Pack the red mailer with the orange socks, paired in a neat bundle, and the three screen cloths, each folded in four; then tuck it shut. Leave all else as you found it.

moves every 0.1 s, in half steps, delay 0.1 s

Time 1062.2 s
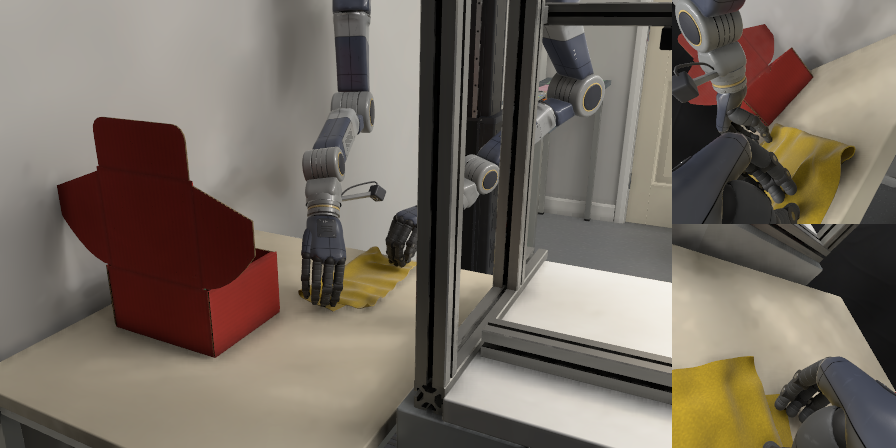C520 R494633526488599499513500401032t515523624i521570625m504571625r488571622l472573609e508570627 L529632563468593481580538546007t515463623i521441625m504441625r487440622l472438609e628561618

R494504506501476502500t500498500i500505500m500502500r500502500l500502500 Lt501506502
R494504506501474502500t500498500i500505500m500502500r500502500l500502500
R494504506502476499500t500496501i500507501m500503500r500503500l500503500 Lt501506502
R495504503502478499500t500496501 Lt501507502
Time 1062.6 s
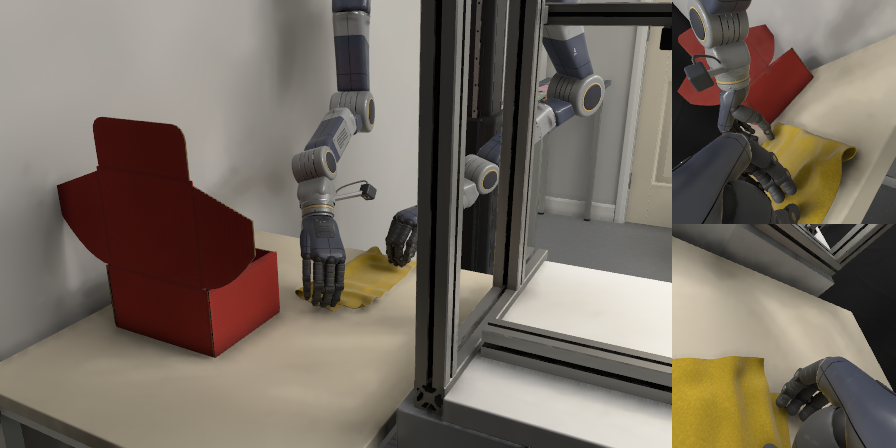C520 R493633526488599497528500404037t515521624i521573625m504573625r488574622l472576609e508570626 L529632563467593480580538546008t515464624i521441625m504441625r487440622l472438609e628561617

R493504504500478500500t499493500i501508501m500504500r500504500l500504500
R494504506500480500500t499495500i501506501m500501500r500501500l500501500
R494504506502482499500t499492500i501509500m500504500r500504500l500504500 Lt500507501
R494504506503482501500t500495500m500502500r500502500l500502500 Lt500508501
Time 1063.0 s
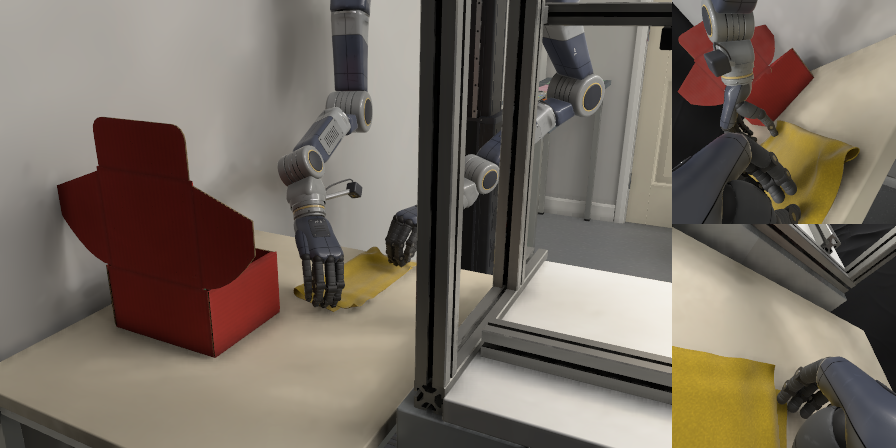C520 R492633527489599494543500410047t515515624i521578626m504577625r488577622l472579609e506569624 L529632563467592480580538546008t515464624i521441625m504441625r487440622l472438609e628561617

R496504505501482502500t500493499i501509499m500505500r500505500l500505500
R496504505500484500500t500498500
R494504506500486500500t500498500i500508500m500505500r500505500l501504500 Lt501508502
R494504506501486502500i500505500l500503500
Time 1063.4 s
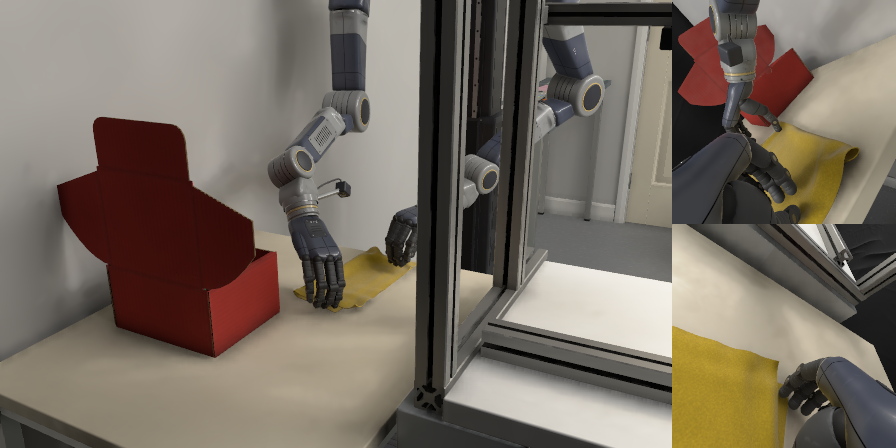C520 R490633527490599493553500415060t515509624i522586625m504581625r488582622l472584610e504569622 L529632563467593480580538546009t515465624i521441625m504441625r487440622l472438609e628561617

R494504506503488501500t500496500i500506500m500505500r500505500l501502500
R494504506502488499500t499495500i500504500l500502500
R496504505500490500500t499495500i500502500l500502500 L502506503502500499500t500508502
Rt499495500
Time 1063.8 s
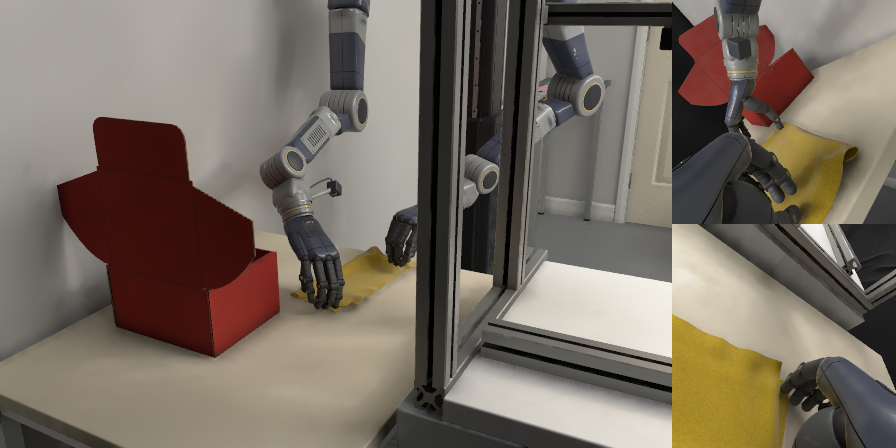C520 R489633527490599493561500421066t516509624i521592625m504586625r488587622l473588609e503568620 L529632563467592480580538546009t515465624i521441625m504441625r487440622l472438609e628561617

Ri500499500 L503506505t500508503
Ri500499500
Rl500501500
Rt500504500i500497501m500499500r500496500l500496500 Lt500509502
Rt500509500i500495501m500498500l500496500
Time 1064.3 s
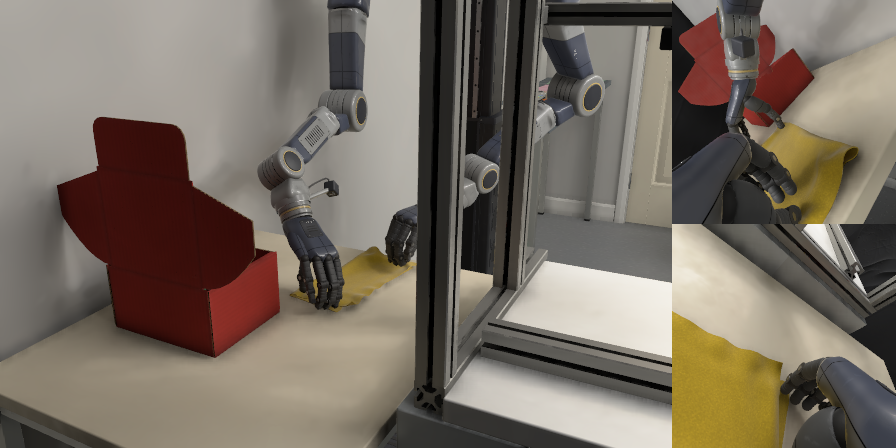C520 R489633527490599492562500422068t515506625i521591625m504587625r488588622l472589609e503568619 L529632563467593481580538546009t515465625i521441625m504441625r487440622l472438609e628561617

R501502502505500504500t500512500i500493501m500497500l500497500 Lt501509501
R503500501512500509500i500493500m500497500r500498500l499501499
R503498501516500512500t500504500m500497500r500496500l499500498 Lt501510501
R504498503519502513500i500495500m500496500r500495500l500496499
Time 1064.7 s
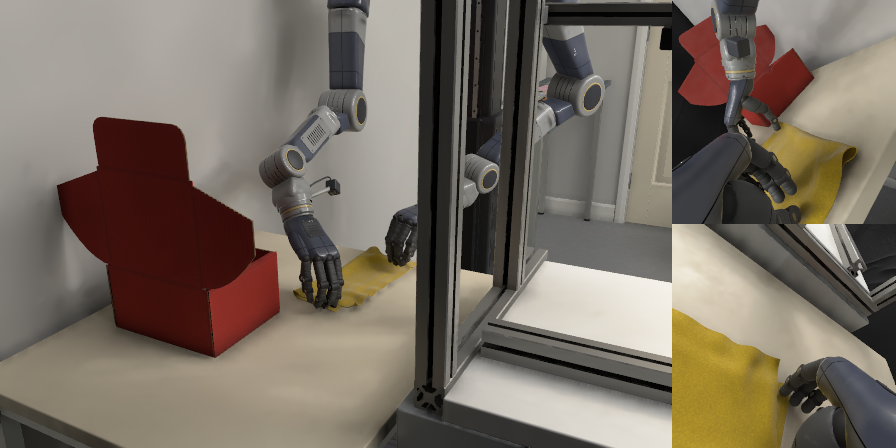C520 R489633527487599496562504422054t515517625i521587626m504584625r488584622l473581611e502567618 L529632563467593481580538546009t515465625i521441625m504441625r487440622l472438609e628561617

R505500502515504510500t500499500i500497500m500498500r500497500
R505502502508510507500t500497500m500499500r500500499l500503499
R505504502505514504500t500495500r500503500l499506499
R507504501504514503500t500498500i500499500m500498500r500501500l499503499
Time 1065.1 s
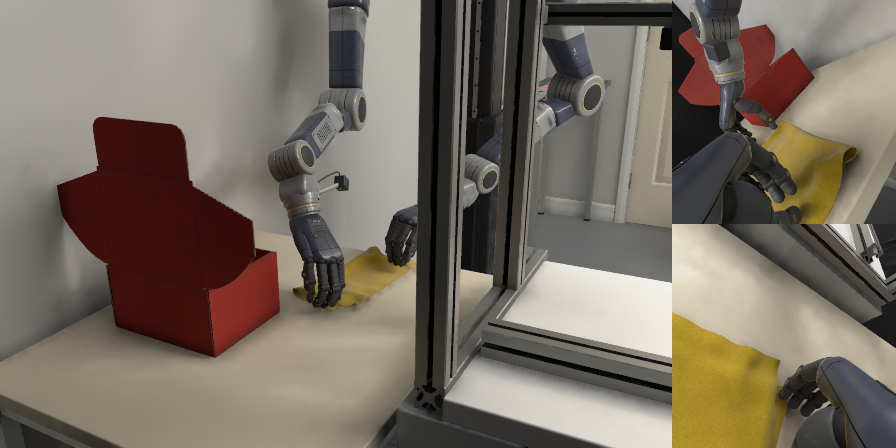C520 R490632527481598505558515420050t515517625i521583625m504581625r488579622l473579610e503567616 L529632563467593481580538546010t515466624i521441625m504441625r487440622l472438609e628561617

R507504501504514503500t500503500m500499500r500496500l500497500
R507504501504514503500t500501500i500499500r500499500l500499500
R507504501506514503500t500502500i500499500m500499500r500495500l500495500
R506504499506514503500t500506499i500497500m500497500r500495500l500495500
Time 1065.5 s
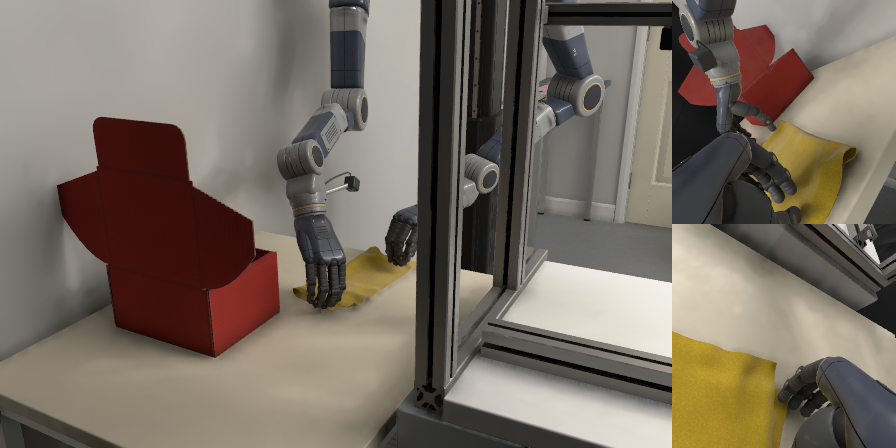C520 R491632526481598509549518415049t515516625i521579625m504580625r488578621l473580609e504567616 L529632563467593481580538546010t515466624i521441625m504441625r487440622l472438609e628561617

R507504501504514503500t500504500i501496500m500495500r500496500l500496500
R507504501504514503500t500503500i501496500m500495500r500497500l500498500
R506506503495512498500t500499500i500501500m500499500r500497500l500498500
R503508505483508494500t500505499i500499500m500499499r500496500l500496500 Lt500508501
